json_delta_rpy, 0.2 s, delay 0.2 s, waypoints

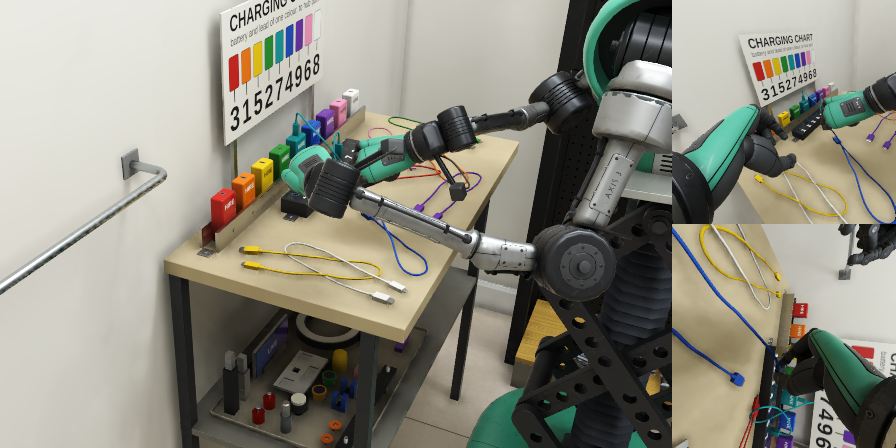R 483 112 79, 58 -43 -70, 62 79 2, 1, tips 15 36 124, 17 59 127, 7 45 63, -10 43 56, -22 42 51. L 458 303 163, 7 -61 -79, -79 45 -42, 14, tips 15 -26 125, 15 -67 125, 6 -44 75, -10 -40 66, -22 -39 59. Base. Camera 1 1328 744, 34 -80 -50, -91 -42 4

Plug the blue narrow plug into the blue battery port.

{"right": {"position": {"x": -10.6, "y": -20.5, "z": 13.5}, "rotation": {"roll": 5.5, "pitch": 5.8, "yaw": -5.1}, "grip": 0.00, "thumb": {"thumb_x": 2.7, "thumb_y": 15.4, "thumb_z": -5.5}, "index": {"index_x": 1.7, "index_y": -16.4, "index_z": -6.1}, "middle": {"middle_x": 0.0, "middle_y": 0.0, "middle_z": -0.1}, "ring": {"ring_x": -0.1, "ring_y": 0.3, "ring_z": -0.1}, "little": {"little_x": 0.5, "little_y": -0.2, "little_z": 0.3}}, "left": {"position": {"x": -0.2, "y": -0.3, "z": -0.4}, "grip": 0.15, "thumb": {"thumb_x": -0.1, "thumb_y": 0.6, "thumb_z": -0.8}, "index": {"index_x": -0.3, "index_y": 0.2, "index_z": 0.1}, "middle": {"middle_x": 0.1, "middle_y": 0.1, "middle_z": -0.4}, "ring": {"ring_x": -0.1, "ring_y": -0.5, "ring_z": 0.0}, "little": {"little_x": 0.2, "little_y": 0.0, "little_z": -0.1}}}
